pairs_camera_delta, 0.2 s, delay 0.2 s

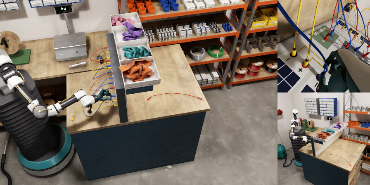R -204 30 2038, 98 2 22, -17 -52 84, 10, tips 17 29 106, 19 65 108, 6 43 74, -10 40 63, -22 39 58. Base. Camera 1691, -3 -68 -73

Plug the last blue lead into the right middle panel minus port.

position x=+2 y=-1 z=+1 grip=-7 thumb thumb_x=+0 thumb_y=+4 thumb_z=+1 index index_x=-1 index_y=-5 index_z=+0 middle middle_x=+0 middle_y=+0 middle_z=+0 ring ring_x=+0 ring_y=+0 ring_z=+3 little little_x=+1 little_y=+0 little_z=+2 | base forward=+0 left=+0 turn_left=+0.0
